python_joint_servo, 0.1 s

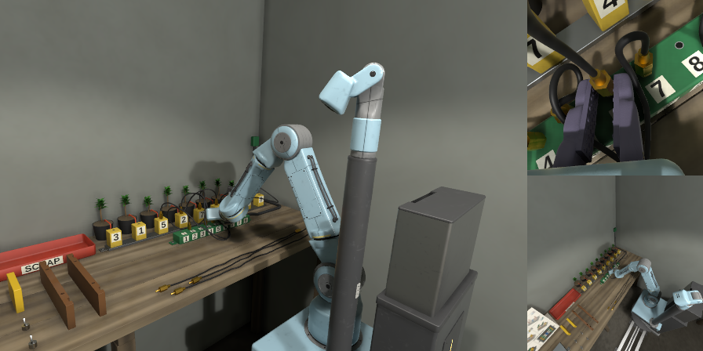R joints -4 23 5 124 -137 44 -43, 607 -14 53, 79 -37 -48, -43 -90 0, 14. Torso joints 327. Base. Camera -342 725 510, 68 -69 -23, -70 -71 5
arm.servo_j([-0.076, 0.403, 0.084, 2.170, -2.385, 0.776, -0.752])
arm.gripper.move(0.014)
torso.move(0.327)
base.move(0.000, 0.000, 0.000)

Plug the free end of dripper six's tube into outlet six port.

arm.servo_j([-0.071, 0.434, 0.085, 2.165, -2.376, 0.754, -0.754])
arm.gripper.move(0.000)
torso.move(0.325)
base.move(0.000, 0.000, 0.001)
